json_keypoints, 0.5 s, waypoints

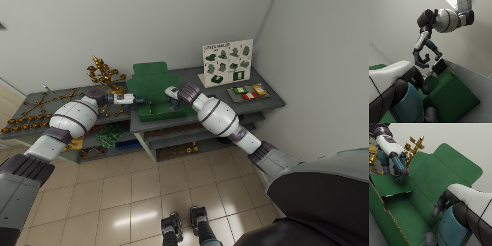R 698 -71 106, 23 5 -97, 90 36 23, 24, tips 24 27 134, 25 87 135, 9 54 93. L 758 129 64, 16 -54 -83, 15 84 -52, 19, tips 24 -31 133, 25 -86 135, 8 -54 93. Base. Camera 144 -17 694, 54 -13 -83, -24 -97 0
{"right": {"points": [670.6, -76.4, 223.1, 678.3, -78.7, 101.4, 718.0, -63.0, 111.5], "thumb": [24.0, 26.5, 133.6], "index": [25.1, 87.1, 135.5], "middle": [8.7, 54.4, 93.0]}, "left": {"points": [739.3, 194.5, 163.0, 761.1, 145.7, 53.9, 755.4, 113.2, 74.1], "thumb": [24.0, -30.9, 133.4], "index": [25.2, -85.5, 135.2], "middle": [8.5, -54.4, 92.9]}, "base": [0.0, 0.0, 0.000]}

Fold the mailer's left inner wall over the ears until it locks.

{"right": {"points": [674.7, -81.2, 215.5, 701.5, -91.2, 97.5, 727.9, -66.9, 107.3], "thumb": [24.0, 31.2, 133.3], "index": [25.5, 83.5, 135.2], "middle": [8.7, 54.4, 93.1]}, "left": {"points": [739.0, 193.4, 161.3, 760.7, 144.0, 52.5, 755.2, 113.1, 71.7], "thumb": [23.4, -32.6, 133.2], "index": [25.2, -84.3, 135.1], "middle": [8.2, -54.4, 93.2]}, "base": [0.0, 0.1, 0.001]}
